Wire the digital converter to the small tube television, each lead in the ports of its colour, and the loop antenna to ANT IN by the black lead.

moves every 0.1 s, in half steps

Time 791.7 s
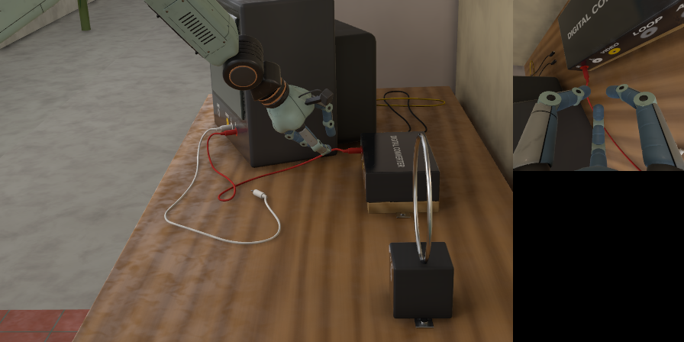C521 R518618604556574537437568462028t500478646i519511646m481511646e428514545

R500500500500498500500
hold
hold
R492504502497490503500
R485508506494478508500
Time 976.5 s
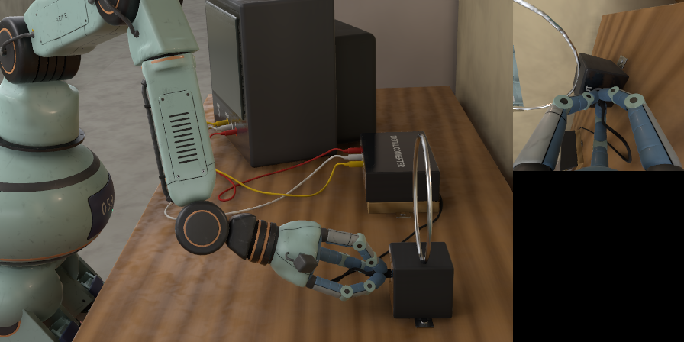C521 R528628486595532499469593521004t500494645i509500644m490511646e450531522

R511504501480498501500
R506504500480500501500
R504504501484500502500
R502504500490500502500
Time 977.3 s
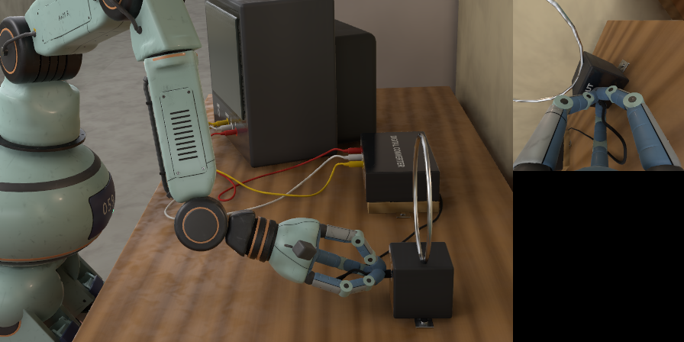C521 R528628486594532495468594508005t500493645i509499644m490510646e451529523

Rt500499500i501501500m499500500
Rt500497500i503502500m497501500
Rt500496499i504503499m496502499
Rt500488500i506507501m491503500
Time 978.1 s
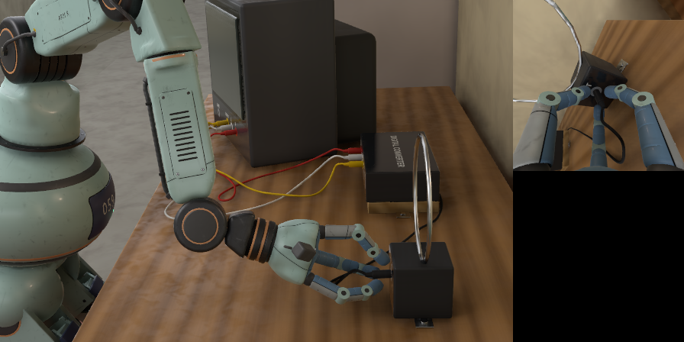C521 R528628486594533495468594508027t500478646i517509646m481512647e451529523

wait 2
Rm500499500
hold
R498502500494500500500
R496502499490500500500t500506500i496498501m505497500
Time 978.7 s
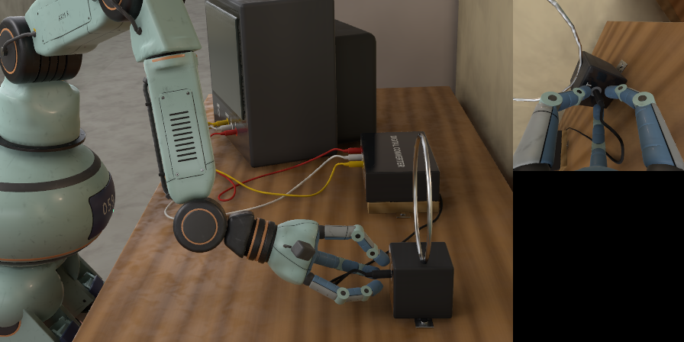C521 R527628486594532494468595505025t500479647i518510646m482511647e451529523

R498502499492500502500
Rt500506499i496498500m505497499
R500500500t500506500i495497500m505497500
Rt500505500i495497500m503498500
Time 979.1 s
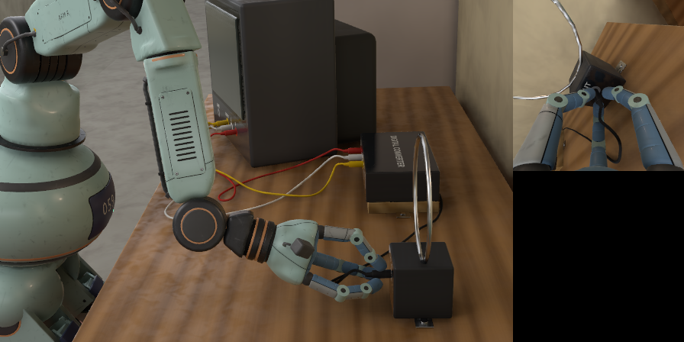C521 R527629486594533493467594503013t500487647i513507647m487508647e451529523

Rt500505500i495497500m501500500
Rt500501500i494497500m500500499
Rt500502499i498499499m503498499
Rt500508496i491495494m511493494
Rt500513493i485492490m518489490
Rt500513493i484491490m518489489
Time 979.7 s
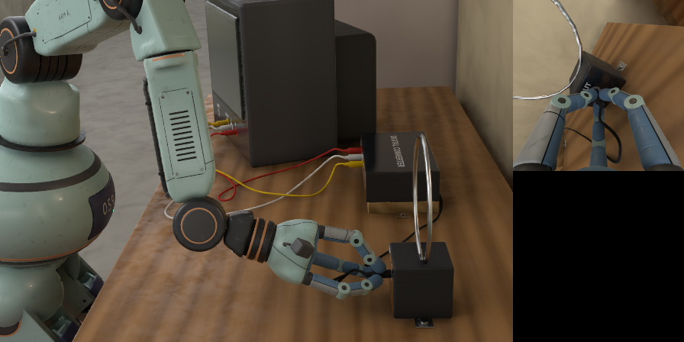C521 R527628486594533493467594503007t500490646i509504647m488507647e451529523

R498500500
R496500501
R492500500t500514493i483492489m519489488
R488500501t500515492i481491487m521488487
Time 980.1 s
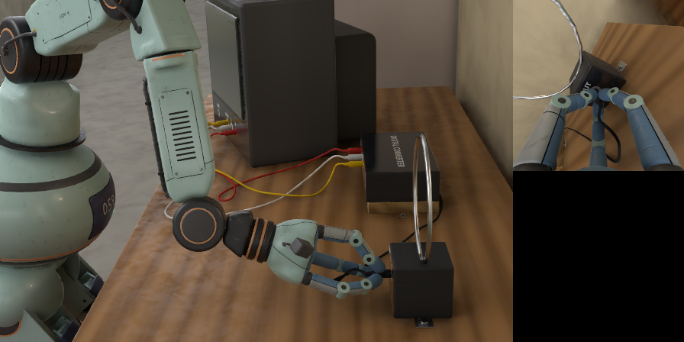C521 R527628486594533493467594503007t500489647i509504646m488507647e451529523

R484500502t500517490i479490485m523487485
R478500501
R476500502
R476500502i479491486
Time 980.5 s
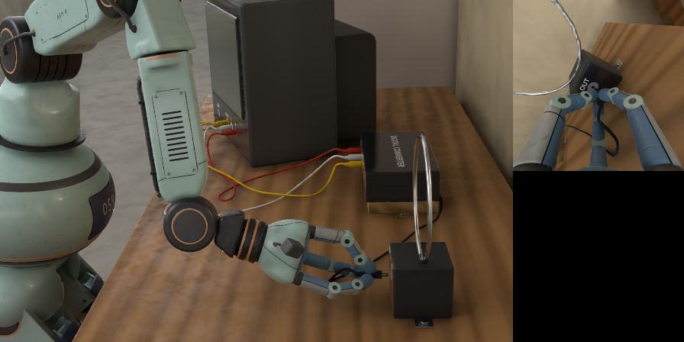C521 R523628486594533493467594503006t500490646i508504646m488507647e450528523

R486500501
R494502501
R498500500
hold
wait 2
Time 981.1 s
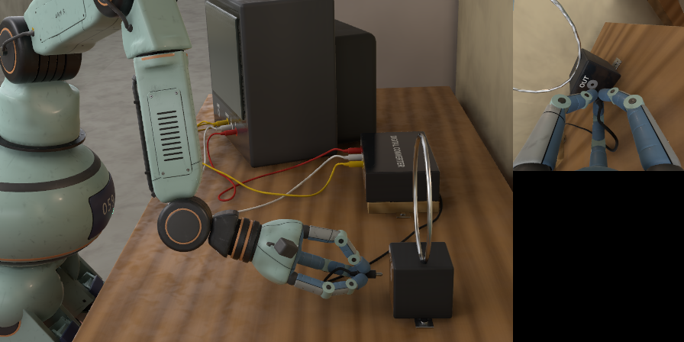C521 R522628486594533493467594503006t500490646i508504646m488507647e449528522

R505496497500494502500
R508492492501490504500
R509494494
R508500500
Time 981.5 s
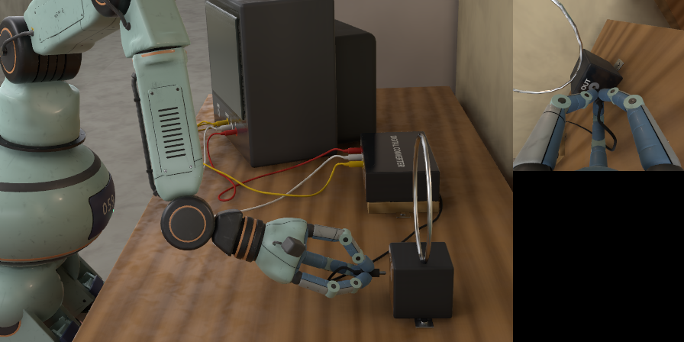C521 R523627485594535497465594502006t500490646i508504646m488507647e448527522

R509504502
R509504502
R506502500
R504500501
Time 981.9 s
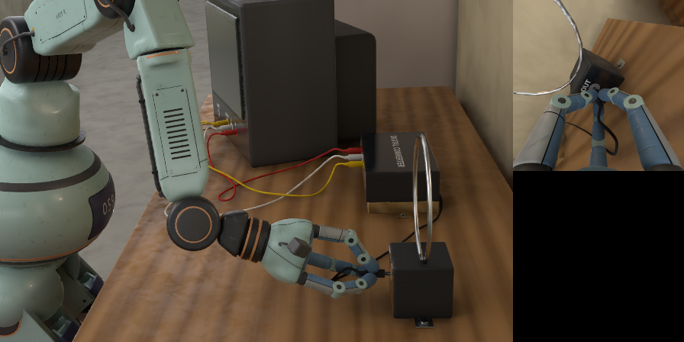C521 R525628485594535497465594502006t500490646i508504646m488507647e449528522

R504500499
R506500499i479492486m522486484
hold
hold
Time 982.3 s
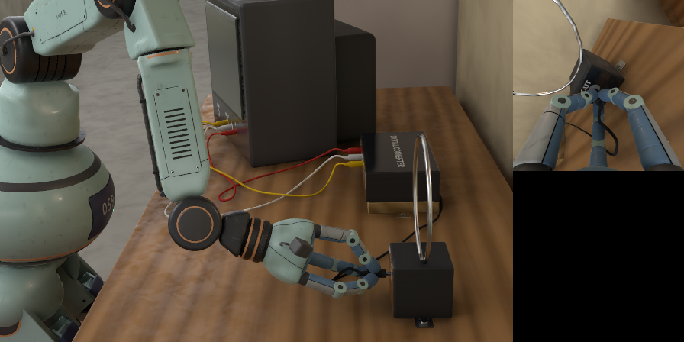C521 R525628485594535497465594502006t500490646i508504646m488507647e449528522

hold
R504500499506500500500t499519489i476489482m526484480
R508500498515500500500i475489481m527483479
R510502498518500498500
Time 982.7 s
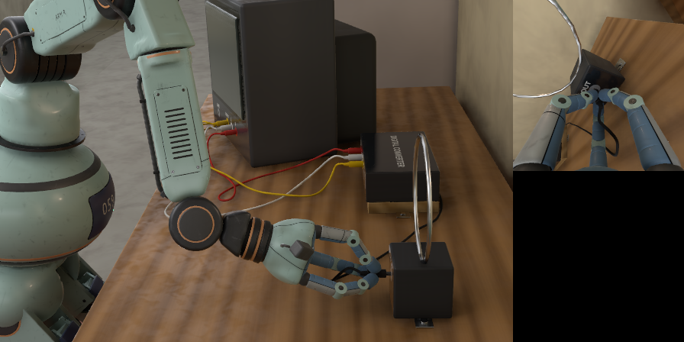C521 R526628485594535499465593506005t500491646i508504646m488507647e449529522

R512502499516500498500
R514500499500500500500
R516500500482500500500t499519489
R519500501471500501500
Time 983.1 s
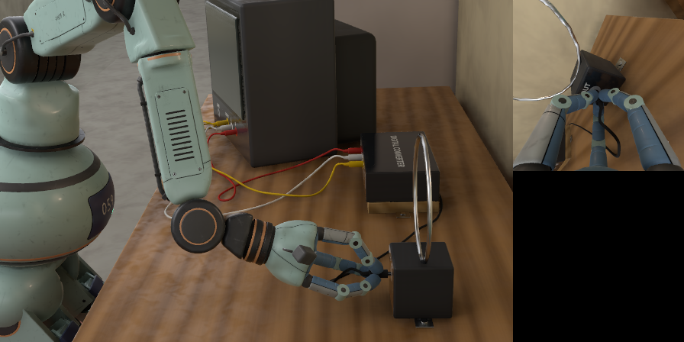C521 R527628485594535499465594507005t500491646i508505646m488507647e449529522

R519500501470500503500
R521500501476500502500
R521500501482500500500t500518488i476485481m528484480
R518502500
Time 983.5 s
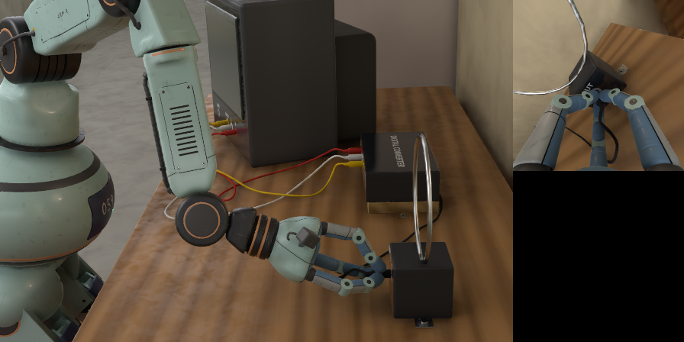C521 R528628485593535493464593490005t500492645i507505646m488508647e451528524

hold
hold
R516502498510500500500
R516502496520500497500
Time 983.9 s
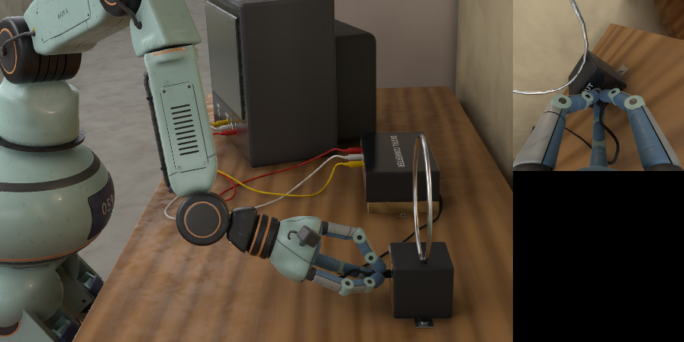C521 R528628485593536494464593492005t500493645i507505646m488508647e451528524

R512502497518500498500
R506502499512500499500
R504500499
R502500500502500500500
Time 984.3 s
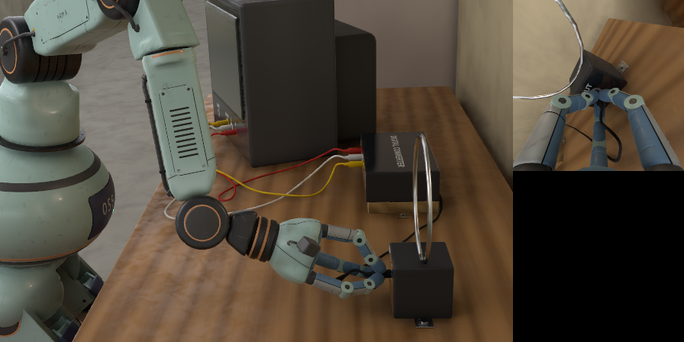C521 R528628485594535497465594501005t500492645i508504645m488509647e450529523

R500500500
R498500500
hold
Ri475488482m527482481
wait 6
R496500499
hold
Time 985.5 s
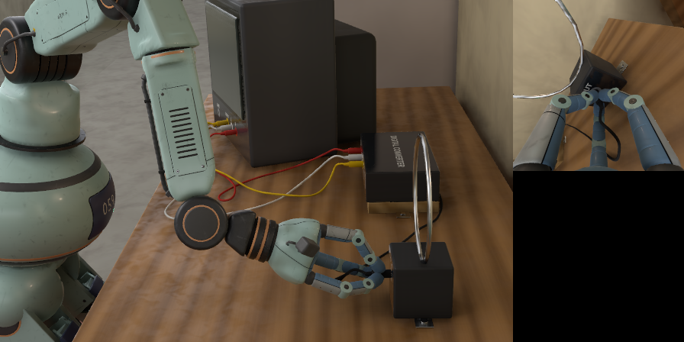C521 R527628485594535497465594501005t500492645i508504646m488508647e450529523

Rm527482479
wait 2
R498500500
Rt500515492i481492487m521486486
Rt500505497i493497496m508495496
Rt500499500i501500500m499500500
R500500500t500497500i502501500m497502500
Rt500496500i504502500m496502500
Rt500490500i509506500m493504499
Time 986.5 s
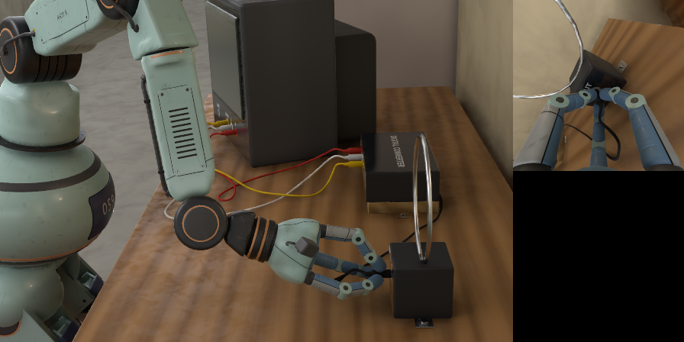C521 R527628485594535497465594501012t500488646i511505646m485509648e450529523

Rm496502499
hold
Rt500498501i502502501m500499500
hold
hold
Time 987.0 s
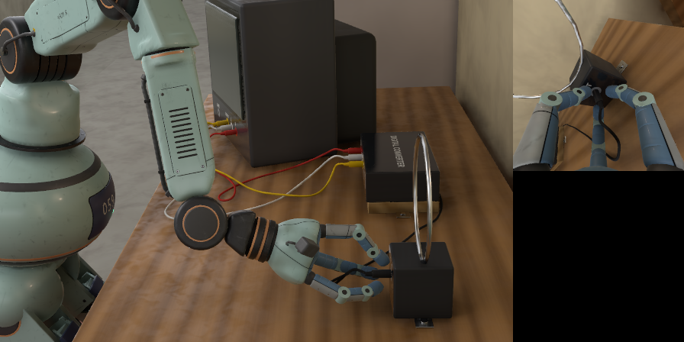C521 R527628485594535497465594501026t500479647i518510647m481511647e450529523

hold
hold
R492484500t500499500i501501500
R484466504
R479450507499498502500
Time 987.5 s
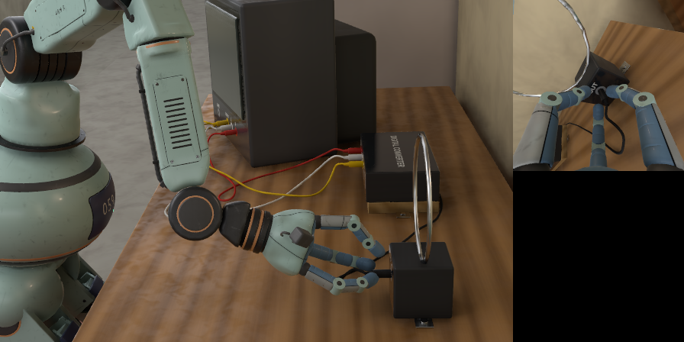C521 R525623486594535497465594501027t500478647i519511647m481511647e449525523

R478444512496496507500
R484456518490490517500
R492474525483486525500
R495486528480482528500
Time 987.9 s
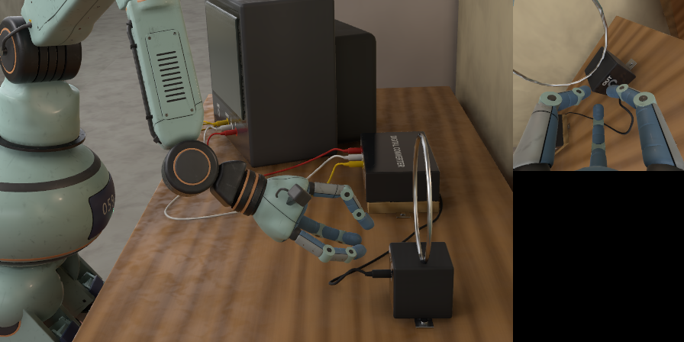C521 R522615490588547500453588489028t500478647i519511647m481511647e445513529

R497492530480482526500
R498494533479480524500
R499496535479478524500
R500498535479476522500
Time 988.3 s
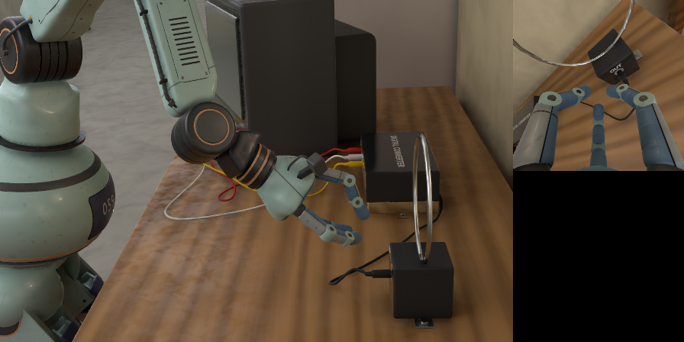C521 R521615497578563504442575468028t500478647i519511647m481511647e445505536

R503498536480474519500
R503500536480474517500
R503500536479474516500
R503500538479472516500
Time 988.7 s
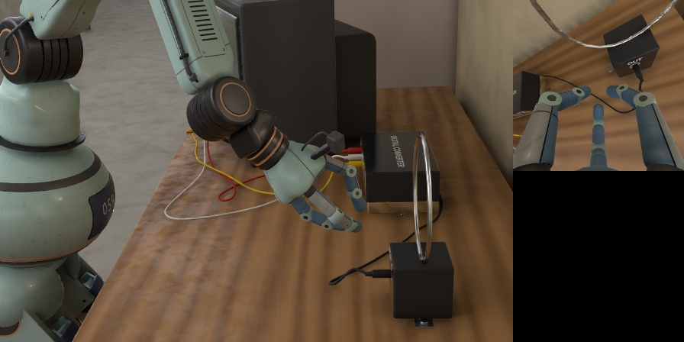C521 R521615505568572508442561445028t500478647i519511647m481511647e446501542

R503502538481470513500
R505502538480470511500
R507502537482470511500
R509502535482468511500
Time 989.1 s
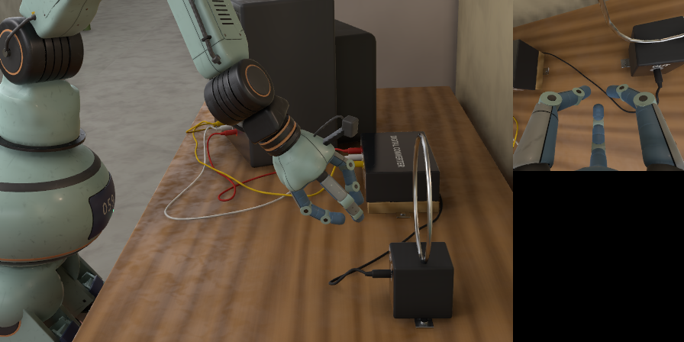C521 R522616514560579511452546425028t500478647i519511647m481511647e447499547

R512500532482468509500
R516500531481468507500
R518500533483468504500
R520502530483466504500
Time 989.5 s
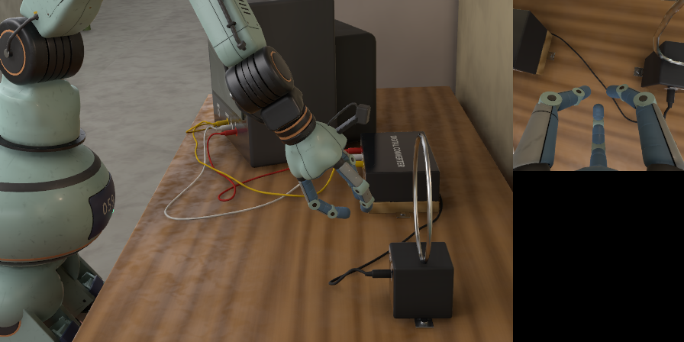C521 R526616521553584514471533410028t500478647i519511647m481511647e449498551

R522502530484466504500
R523502527484466502500
R525500527484466502500
R529500526486466501500
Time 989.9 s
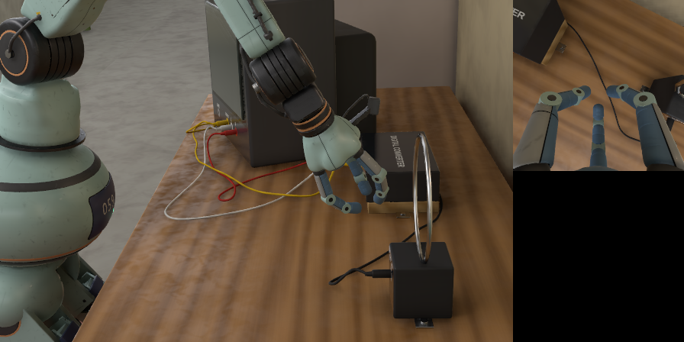C521 R530616526548586516492522403028t500478647i519511647m481511647e452499553

R531502525485466500500
R532502523485466500500
R532502523485464500500
R534502522487464499500
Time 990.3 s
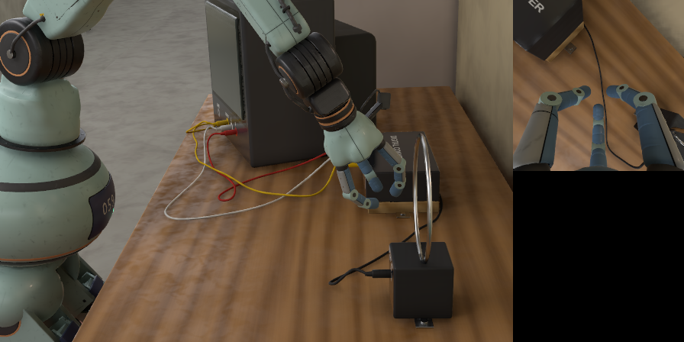C521 R538617532543588519521511403028t500478647i519511647m481511647e456502555

R534502522487466499500
R536504522487466499500
R538504521487464499500
R536504522487464499500
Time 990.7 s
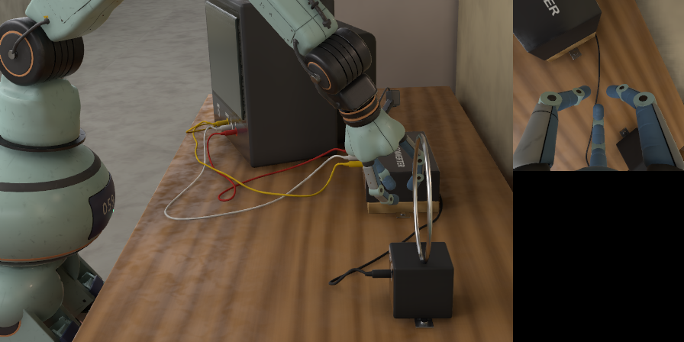C521 R545617537538590521546501411028t500478647i519511647m481511647e461507557

R536504522489464497500
R536506520489466497500
R538508521489466499500
R538508519487464499500
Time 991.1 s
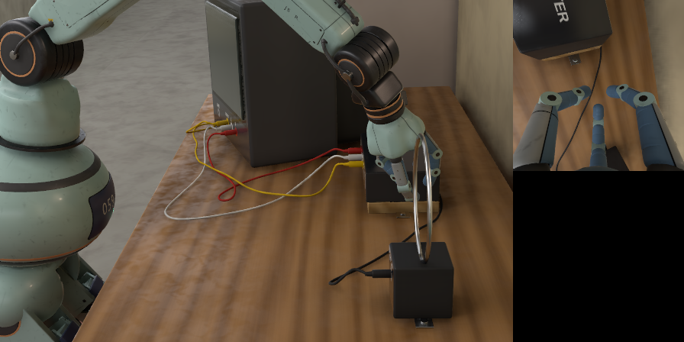C521 R553619541533591523568494427028t500478647i519511647m481511647e466513558

R535506518487466499500
R529506516491472498500
R522506513494478500500
R512502507496488499500
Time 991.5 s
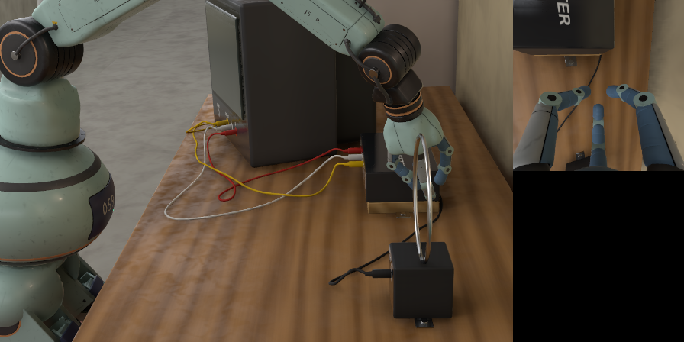C521 R559620545529593523581489442028t500478647i519511647m481511647e470519559

R505502503
hold
R500500500500500500500
R500504502
R505522511
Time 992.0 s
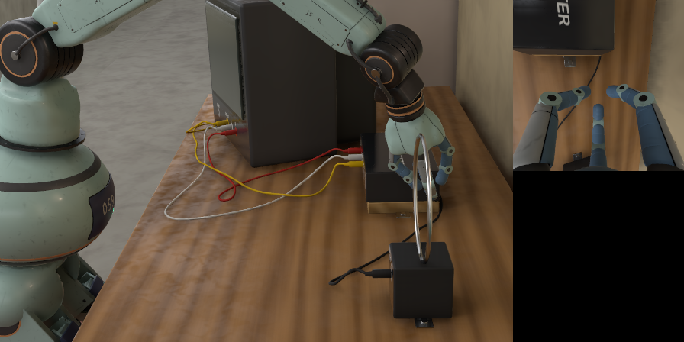C521 R559620545530593523581488442028t500478647i519511647m481511647e470519559

R509544520
R513554526
R513556526500498500500
R508544516
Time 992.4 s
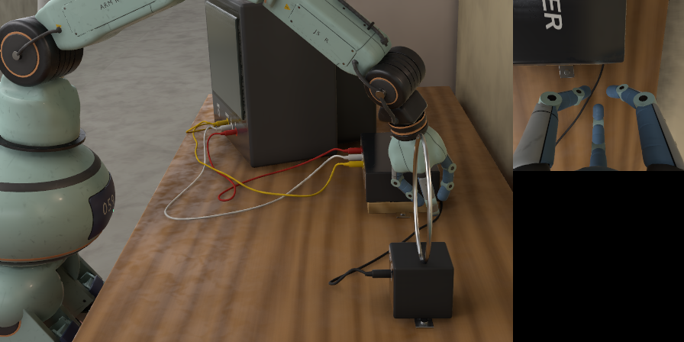C521 R561631550529593523581489443028t500478647i519511647m481511647e474526561

R504532507
R500526502
R500524500
R500516500
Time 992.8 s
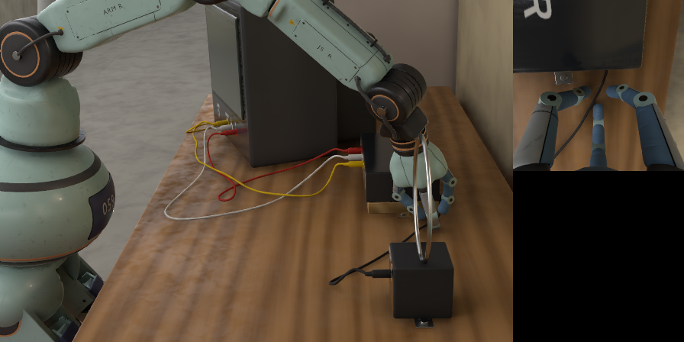C521 R562637551529593523581488443026t500478647i519511647m483510646e476530561

Rm497501501
hold
Rm495501501
Rt500504501i495497500m500498502
Rt500504500
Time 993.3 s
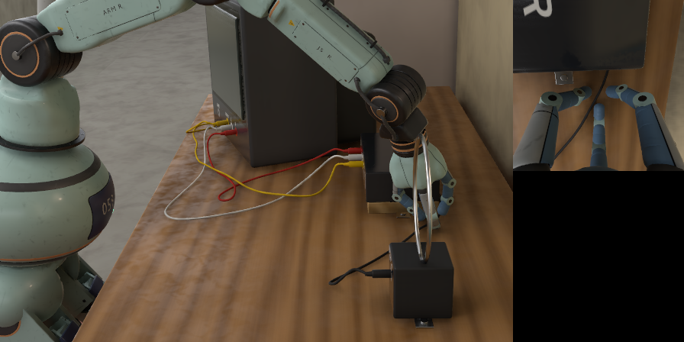C521 R562637551529593523581489443023t500481647i517510647m485510646e476530561

Rt500505500i495497499m501498501
Rt500505500i494497499m502497501
Rt500504500i495497500m502497501
Rt500504500
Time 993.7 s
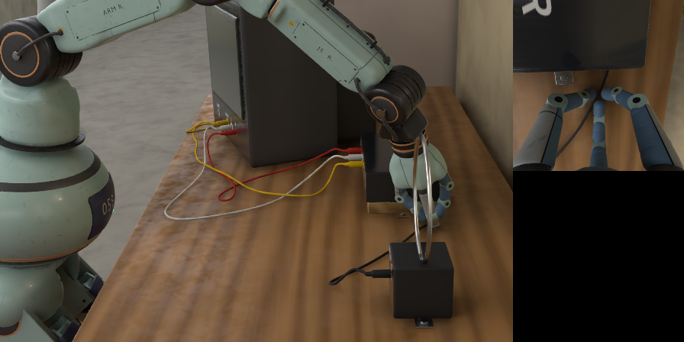C521 R562637551529593523581489443011t500487646i511507647m489508646e476530561

Rt500504500i496497500m502497501
Rt500504501i495497500m502497501
Rt500504501i495497500m502497501
Rt500504501i495497500m503497501
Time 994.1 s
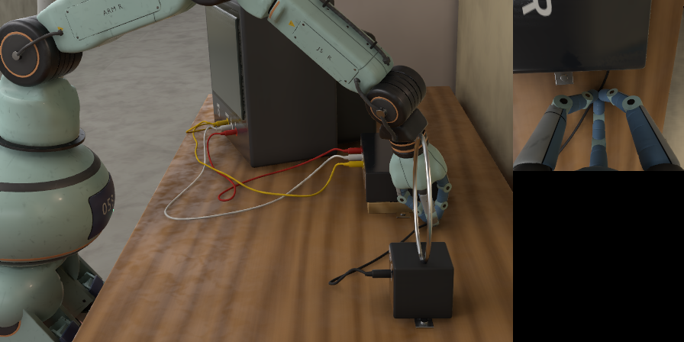C521 R562637551529593523581489443001t500492647i507504648m493505646e476530561

Rt500505500i494497499m503497500
Rt500506500i493496499m504497500
Rt500507499m505496499
hold
